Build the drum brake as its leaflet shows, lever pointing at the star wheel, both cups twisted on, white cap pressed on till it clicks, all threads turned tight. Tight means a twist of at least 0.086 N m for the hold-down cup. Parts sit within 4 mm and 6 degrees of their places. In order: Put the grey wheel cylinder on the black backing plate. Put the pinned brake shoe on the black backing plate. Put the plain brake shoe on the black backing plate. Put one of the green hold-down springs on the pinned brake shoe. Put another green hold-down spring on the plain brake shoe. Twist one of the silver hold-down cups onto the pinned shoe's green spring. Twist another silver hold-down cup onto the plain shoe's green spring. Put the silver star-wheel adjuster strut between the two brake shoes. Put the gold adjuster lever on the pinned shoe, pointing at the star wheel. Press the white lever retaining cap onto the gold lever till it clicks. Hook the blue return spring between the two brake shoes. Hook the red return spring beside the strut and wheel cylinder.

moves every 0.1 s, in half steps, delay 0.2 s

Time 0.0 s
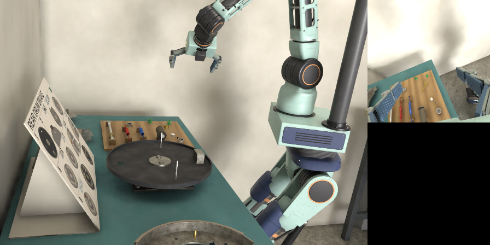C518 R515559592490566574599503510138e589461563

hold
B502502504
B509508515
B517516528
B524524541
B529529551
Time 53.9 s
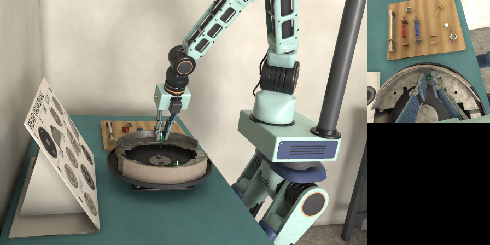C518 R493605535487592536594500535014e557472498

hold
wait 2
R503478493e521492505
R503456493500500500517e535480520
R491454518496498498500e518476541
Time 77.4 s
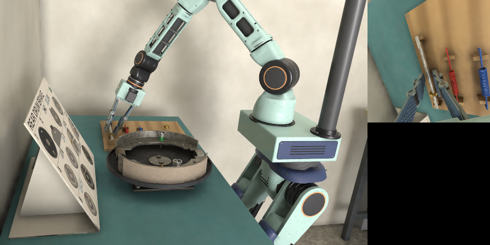C518 R445620579461592490589540521024e524487571

hold
hold
hold
hold
hold
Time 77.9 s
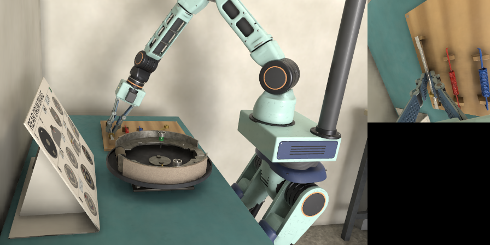C518 R445620579461592490589540521009e524487571

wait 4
R501498502
hold
hold
hold
R504474495e515482494
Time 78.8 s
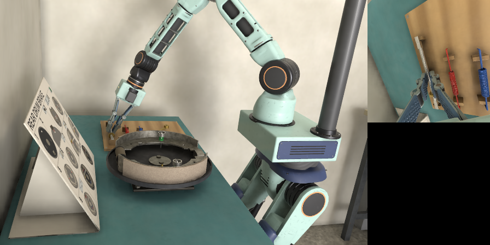C518 R445620580461592490589540521008e524487571

R509448484e533466488
R520438462e540454470
R532440437
R538442424
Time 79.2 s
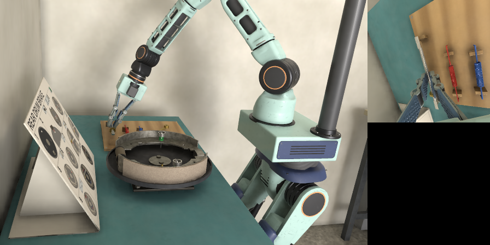C518 R447613577461591490589540521008e528483570

R540444420
R540448420
R540452420
R542458416
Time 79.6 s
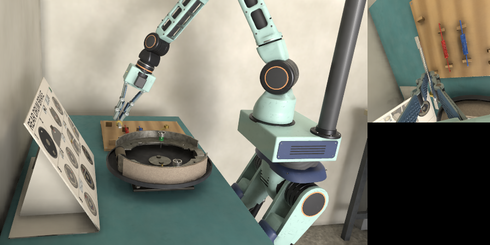C518 R455601561460591491589541521008e538472558

R544466412
R546478411
R547490408
R545502406
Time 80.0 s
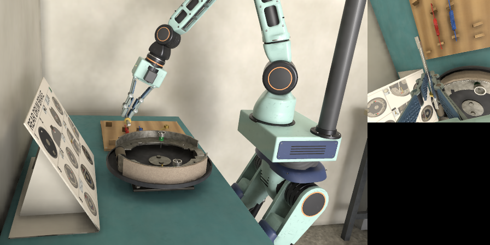C518 R465592542460591491589541521008e550464545

R544510408
R542516409
R545520409
R542526416
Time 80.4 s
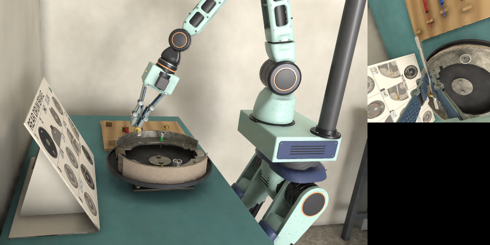C518 R475593522461591491589540522008e558462537

R537534427
R522540454
R509540482
R502524496497500499500
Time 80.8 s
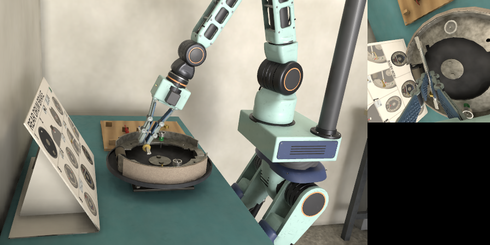C518 R483600506461592491589540522008e558463527

hold
hold
hold
R501504497501500504500
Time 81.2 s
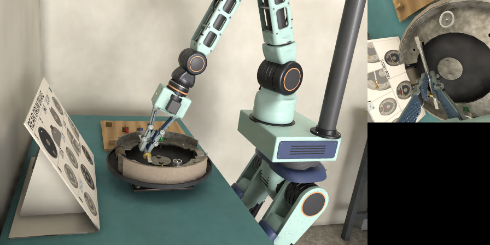C518 R483604505461592490589540521008e553464524

R501508497498500508500
R502508499
R501508502
R500508500
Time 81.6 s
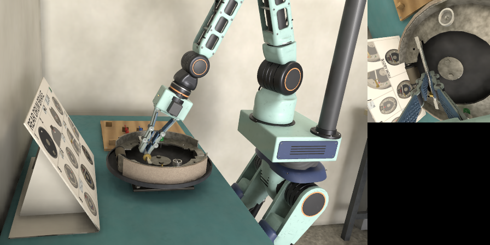C518 R483605505458590490588543521008e553465522

R499508498
R500508500
R500508500
R500506500501500502500
